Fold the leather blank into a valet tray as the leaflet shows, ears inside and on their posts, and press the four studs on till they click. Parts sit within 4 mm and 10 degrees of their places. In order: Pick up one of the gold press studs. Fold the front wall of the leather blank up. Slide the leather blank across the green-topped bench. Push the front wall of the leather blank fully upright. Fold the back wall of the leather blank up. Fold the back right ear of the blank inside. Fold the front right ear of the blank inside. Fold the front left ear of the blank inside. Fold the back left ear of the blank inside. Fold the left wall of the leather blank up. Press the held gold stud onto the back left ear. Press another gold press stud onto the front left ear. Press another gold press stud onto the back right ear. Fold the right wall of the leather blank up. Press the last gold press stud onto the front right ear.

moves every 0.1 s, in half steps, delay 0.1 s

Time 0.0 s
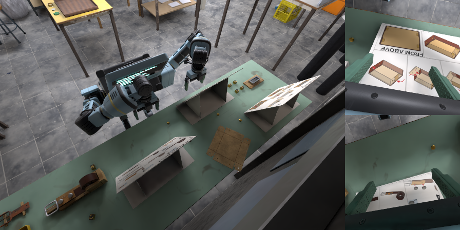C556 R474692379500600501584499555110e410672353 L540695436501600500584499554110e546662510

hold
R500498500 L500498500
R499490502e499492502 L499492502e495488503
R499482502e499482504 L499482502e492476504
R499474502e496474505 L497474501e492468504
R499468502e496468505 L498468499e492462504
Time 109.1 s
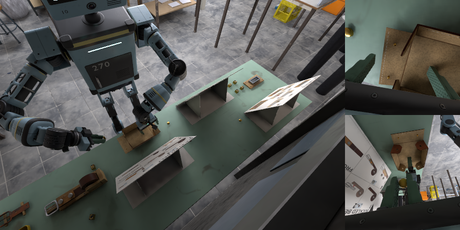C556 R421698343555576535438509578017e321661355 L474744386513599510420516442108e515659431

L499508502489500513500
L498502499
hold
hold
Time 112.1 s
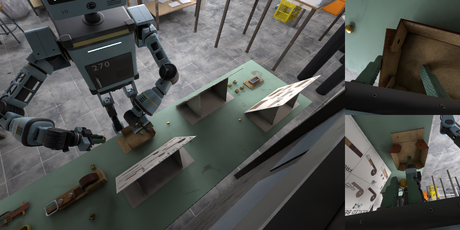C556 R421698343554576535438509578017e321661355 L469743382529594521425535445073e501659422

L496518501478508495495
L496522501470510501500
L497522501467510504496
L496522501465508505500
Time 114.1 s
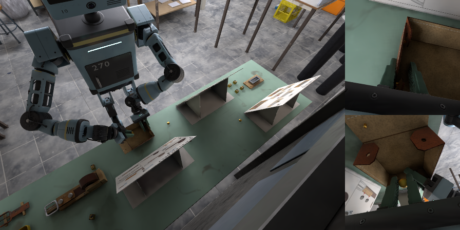C556 R447730369552577538441500581017e342680357 L469745383542574448419503441024e509663428

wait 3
R502498494
hold
R503500497
hold
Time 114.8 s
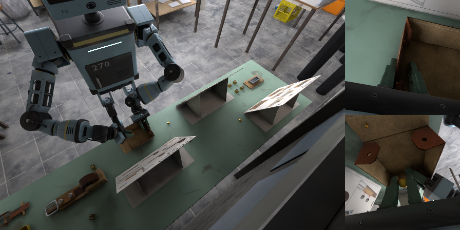C556 R447730368552577538441500581017e342680357 L469745383542574448420503441024e509663428

hold
R479502527
R457506555
R449508567
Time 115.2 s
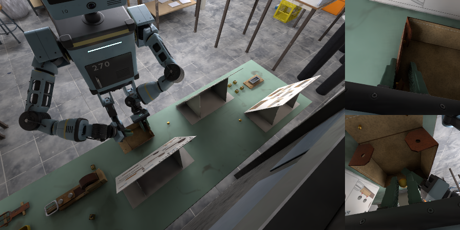C556 R444730372552577537441500581017e341680358 L469745383542574448420503441024e509663428

R451506568502498501500
R451508566
R453512560
R471528537
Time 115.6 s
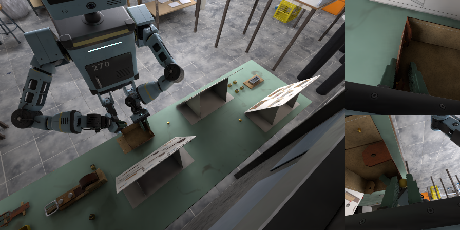C556 R433731387552577538441500581017e329681361 L469745383542574448420503441024e509663428

R492544510
R508534490
R513512479
R516500478
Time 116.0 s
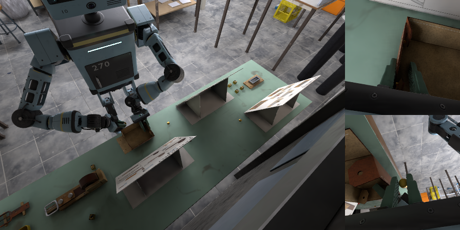C556 R432738389552576538441500581017e327683364 L469745383542574448420503441024e509663428

R517500480
R514502482
R509502486
R506502489
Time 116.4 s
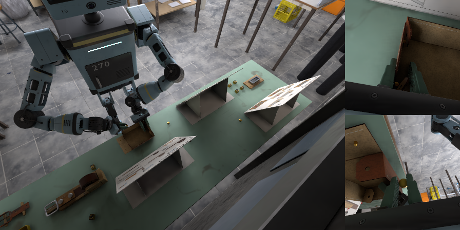C556 R434738386552576539440499580017e329683363 L469745383541574448420503441025e509663428

R505502491
R504502493
R501500496
R496496505
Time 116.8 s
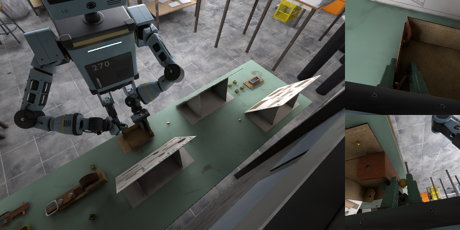C556 R435738385552576538441500580017e330683363 L469745383541574447420503441025e509663429

R492488510
R493472508
R503460497e501480485
R530472472
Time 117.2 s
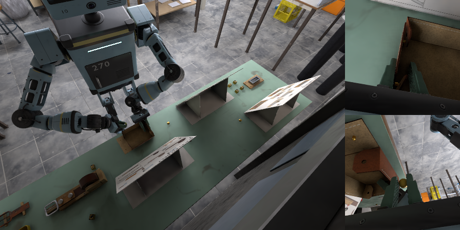C556 R433733386552577538441500581017e328682363 L469745383541574447420503441025e509663428

R555490448
R567500437
R567502436
R565502435
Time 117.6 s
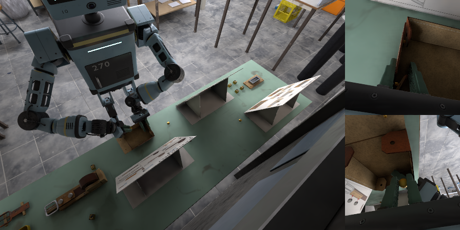C556 R445731376552576539441499580017e338681359 L469745383541574447420503441025e509663428

R565500435
R567500436
R567502436
R567502436e581486497
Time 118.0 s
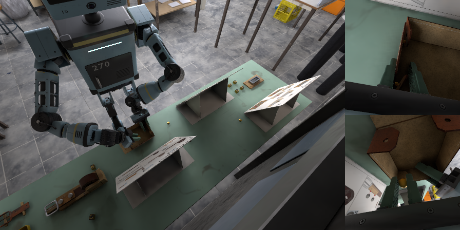C556 R459731362552576539440499580017e354681357 L469745383541574447420503441025e509663428

R561506440e578484500
R538526462
R513546487498502499500
R494536506
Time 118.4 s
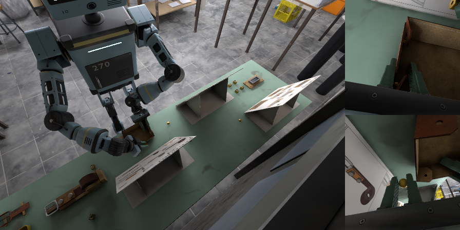C556 R469735353551576539440499580017e370679358 L469745383541574447420503441025e509663428

R486514517
R483502520
R482504522
R488504517
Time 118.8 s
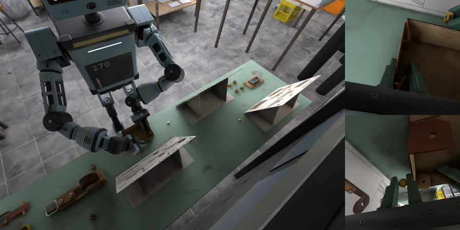C556 R466738356552577538441500581017e366682359 L469745383541574447420503441025e509663428

R492502510
R494502506
R496502505
hold
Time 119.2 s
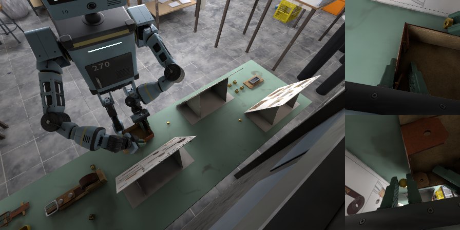C556 R465738358552576537441501581017e363683359 L469745383541574447420503441025e509663428

R501500496
R507496492
R511488487
R508470490
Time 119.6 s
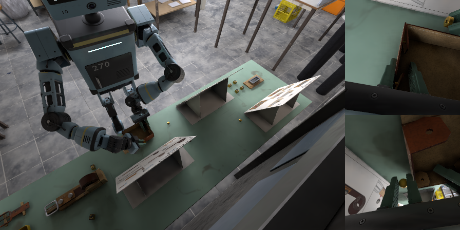C556 R466737357552577538441500581017e364682359 L469745383541574447420503441025e509663428

R502460501
R500474532496498499500
R501496561493498496500
R501508576492500493500e473512504
